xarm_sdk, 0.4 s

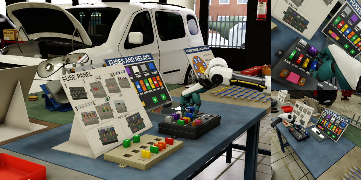R 488 -573 73, 1 -1 -100, 86 -50 1, 13, tips 17 27 124, 16 66 125, 7 45 63, -10 43 56, -22 42 51. Base. Camera 590 918 457, 8 -98 -19, -100 -8 1
arm.set_servo_cartesian([487.8, -573.4, 73.2, 179.4, 0.4, 59.8])
arm.set_gripper_position(113)
arm.move_thumb(16.5, 27.4, 123.9)
arm.move_index(15.7, 65.8, 125.3)
arm.move_middle(6.6, 44.6, 62.7)
arm.move_ring(-10.2, 42.9, 56.1)
arm.move_little(-21.8, 41.5, 51.1)
base.move(0.0, 0.0, 0.0)

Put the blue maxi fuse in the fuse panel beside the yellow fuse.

arm.set_servo_cartesian([487.4, -573.4, 59.1, 179.8, 0.4, 59.7])
arm.set_gripper_position(0)
arm.move_thumb(18.1, 44.0, 119.1)
arm.move_index(17.1, 48.7, 120.2)
arm.move_middle(6.6, 44.6, 62.6)
arm.move_ring(-10.6, 42.4, 55.6)
arm.move_little(-21.4, 41.5, 51.1)
base.move(0.1, 0.0, 0.0)
